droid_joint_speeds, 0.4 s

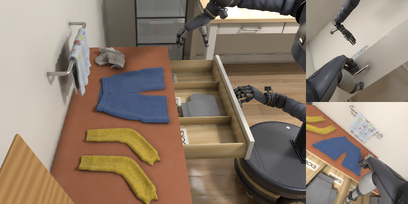R joints 91 16 -72 88 -124 94 -115, 606 -8 951, 0 0 -100, 100 0 0, 96, tips 15 -12 123, 21 106 124, 4 106 125, -13 107 122, -28 104 102. L joints -12 13 -61 98 -112 -64 104, 371 -5 660, 90 1 -43, -43 3 -90, 41, tips 15 -19 125, 20 -76 125, 4 -76 125, -13 -75 122, -27 -77 109. Torso joints 536. Base. Camera 807 1108 1550, -2 -77 -63, -100 3 0

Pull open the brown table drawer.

[0.00, 0.00, 0.00, 0.01, 0.00, 0.01, 0.01, 0.00, 0.000, 0.000, 0.000, 0.000, 0.000, 0.000, 0.000, 0.000, 0.000, 0.000, 0.000, 0.000, 0.000, 0.000, 0.000, -0.19, 0.07, -0.08, 0.19, -0.09, -0.14, -0.05, 0.41, 0.000, 0.018, 0.000, 0.003, -0.016, 0.002, 0.000, -0.014, 0.000, 0.000, -0.017, 0.000, 0.000, -0.017, 0.000, 0.000, 0.000, 0.000, 0.000]
